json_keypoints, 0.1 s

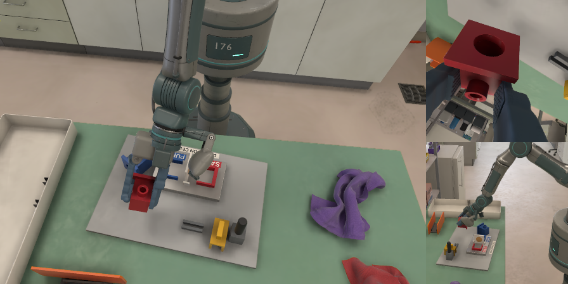R 693 -227 121, 60 -26 -75, 13 96 -23, 41. Camera 970 -149 760, -56 9 -83, 6 100 7
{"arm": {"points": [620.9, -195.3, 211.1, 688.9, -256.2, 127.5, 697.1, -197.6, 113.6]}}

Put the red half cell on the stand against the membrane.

{"arm": {"points": [611.0, -176.8, 218.2, 689.4, -221.8, 135.5, 687.9, -173.5, 122.8]}}
